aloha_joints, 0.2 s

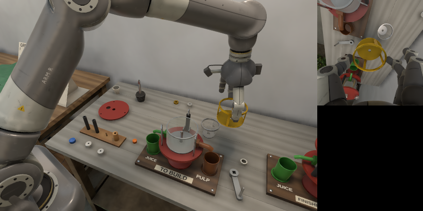R joints 1 37 -34 75 -3 79 -88, 666 -265 246, 8 -8 -99, 86 50 3, 92, tips 0 -60 176, 30 98 175, 0 55 178, -30 96 176. Torso joints 704. Base. Camera 98 -404 658, 60 51 -61, 63 -77 -3
[0.025, 0.650, -0.591, 1.315, -0.052, 1.380, -1.531, 0.60, 0.000, -0.060, 0.176, 0.030, 0.098, 0.175, 0.000, 0.055, 0.178, -0.030, 0.096, 0.176, 0.704, 0.000, 0.000, 0.000]

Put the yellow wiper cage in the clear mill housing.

[-0.105, 0.517, -0.680, 1.441, -0.135, 1.430, -1.316, 0.51, 0.000, -0.049, 0.176, 0.030, 0.095, 0.176, 0.000, 0.040, 0.177, -0.030, 0.094, 0.177, 0.704, 0.000, 0.000, 0.000]
